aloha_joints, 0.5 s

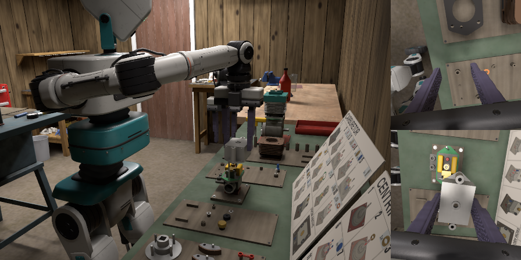R joints 100 11 -89 74 -81 96 -25, 504 -24 182, 0 -1 -100, 100 -2 0, 57. L joints 104 64 -106 124 -87 84 -29, 372 264 96, 0 0 -100, 100 3 0, 58. Torso joints 393. Base. Camera 732 -863 480, -38 88 -28, 92 39 -3
[1.817, 1.111, -1.844, 2.161, -1.510, 1.467, -0.509, 0.45, 1.751, 0.190, -1.550, 1.288, -1.418, 1.680, -0.440, 0.44, 0.393, 0.000, 0.000, 0.000]

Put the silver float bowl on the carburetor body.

[1.822, 1.113, -1.841, 2.163, -1.505, 1.471, -0.509, 0.45, 1.757, 0.080, -1.574, 1.298, -1.392, 1.637, -0.371, 0.37, 0.391, 0.000, 0.000, 0.000]
